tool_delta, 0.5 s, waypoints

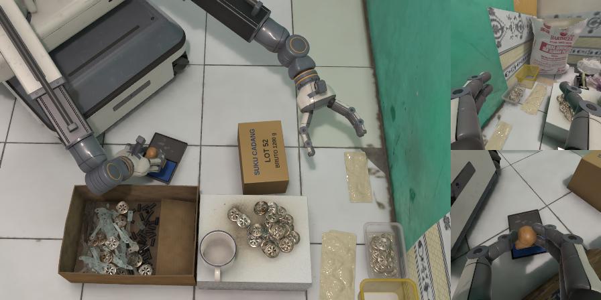R -209 1269 610, 31 73 61, 87 5 -50, 21, tips 0 -19 144, 12 18 146, -12 20 146. L 259 1071 549, 38 20 -90, -92 9 -37, 112, tips 0 65 146, 12 -64 147, -12 -64 147. Camera 1388, 0 90 44, 100 0 0

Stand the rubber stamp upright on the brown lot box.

R592548453479502522485t500521491i500485494m500482493 L500500500500500500501t500500500i500500500m500500500
